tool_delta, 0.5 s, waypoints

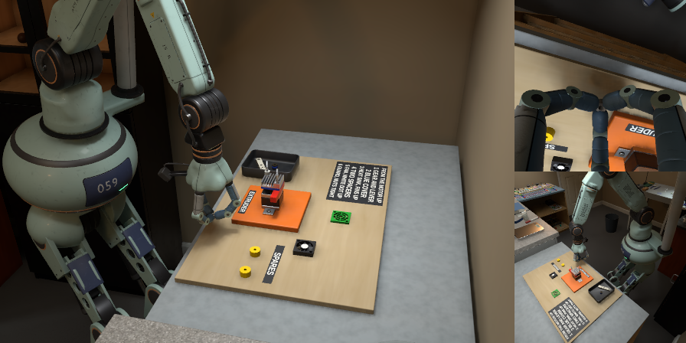R -115 675 987, 0 100 0, 47 0 88, 7, tips 0 -10 131, 10 6 131, -10 6 131. Base. Camera 717, -1 49 87, 100 3 0

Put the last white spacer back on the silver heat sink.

R444565401500499466493t500510493i487493489m513493489 B500500500
